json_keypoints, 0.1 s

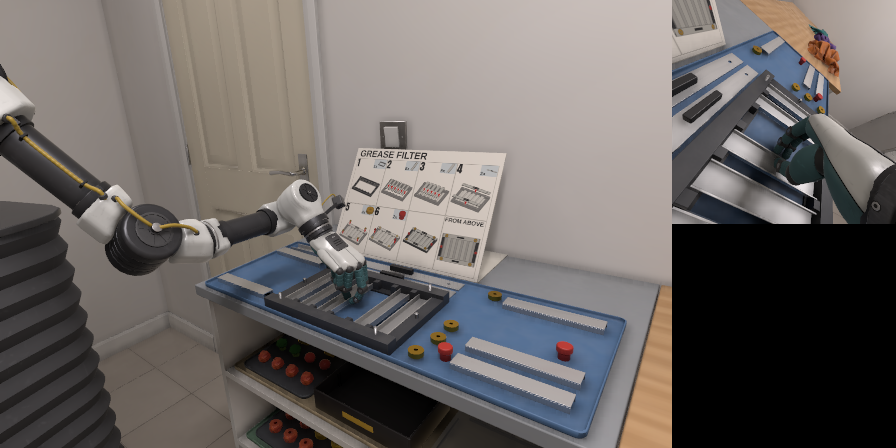R 390 -597 874, 1 -1 -100, -26 -97 1, 3, tips 15 38 124, 24 56 125, 6 57 125, -10 42 56, -22 41 51. Base. Camera -330 -943 1284, 85 43 -30, 43 -90 -7
{"arm": {"points": [388.0, -596.1, 994.3, 392.8, -585.9, 874.2, 386.7, -608.6, 874.3], "thumb": [15.2, 38.0, 123.7], "index": [24.2, 56.5, 124.8], "middle": [6.4, 56.6, 124.9], "ring": [-9.8, 41.9, 56.2], "little": [-22.0, 41.4, 51.2]}, "base": [0.0, 0.0, 0.000]}

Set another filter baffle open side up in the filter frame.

{"arm": {"points": [388.0, -595.9, 1001.3, 392.9, -585.4, 881.3, 386.6, -608.6, 881.4], "thumb": [15.4, 37.5, 123.8], "index": [24.3, 56.6, 124.8], "middle": [6.4, 56.7, 124.9], "ring": [-9.9, 41.5, 56.0], "little": [-21.4, 41.0, 51.7]}, "base": [-0.1, -0.2, 0.000]}
